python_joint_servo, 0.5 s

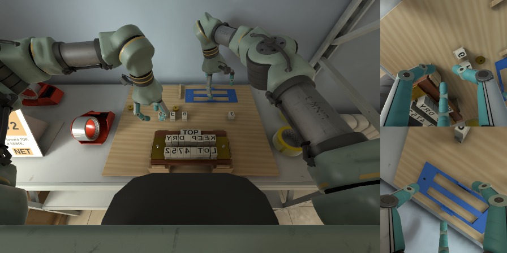R joints 93 -2 -111 32 -120 113 85, 650 -122 961, -5 -28 -96, -1 96 -28, 117, tips 0 -62 147, 60 34 147, -59 34 147. L joints 94 34 -91 113 -122 107 45, 454 126 996, 2 -2 -100, 100 1 2, 40, tips 0 28 146, 24 -14 147, -24 -14 147. Torso joints 389. Base. Head 0 54. Camera 101 1 1414, 58 0 -81, 0 -100 0
right.servo_j([1.624, -0.034, -1.943, 0.552, -2.089, 1.970, 1.488])
right.gripper.move(0.117)
right.move_thumb(0.000, -0.062, 0.147)
right.move_index(0.060, 0.034, 0.147)
right.move_middle(-0.059, 0.034, 0.147)
left.servo_j([1.633, 0.596, -1.584, 1.969, -2.132, 1.872, 0.781])
left.gripper.move(0.040)
left.move_thumb(0.000, 0.028, 0.146)
left.move_index(0.024, -0.014, 0.147)
left.move_middle(-0.024, -0.014, 0.147)
torso.move(0.389)
base.move(0.000, 0.000, 0.000)
head.move(0.000, 0.944)

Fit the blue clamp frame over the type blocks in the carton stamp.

right.servo_j([1.614, -0.057, -1.954, 0.506, -2.093, 1.974, 1.464])
right.move_index(0.060, 0.035, 0.146)
right.move_middle(-0.059, 0.034, 0.146)
left.servo_j([1.631, 0.714, -1.682, 1.607, -2.094, 1.791, 0.324])
left.move_middle(-0.024, -0.014, 0.146)
